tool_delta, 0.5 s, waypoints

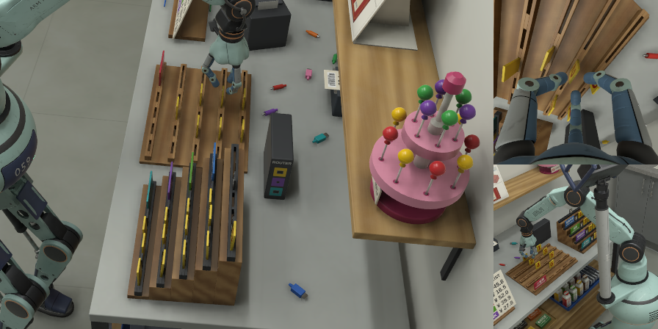R 80 1217 1398, 0 100 1, 100 0 -3, 30, tips 0 -23 146, 19 12 146, -20 11 146. Base. Camera 2132, 8 73 68, 99 -11 0

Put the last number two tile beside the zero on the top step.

R500500505500500500501t500500500i500500500m500500500
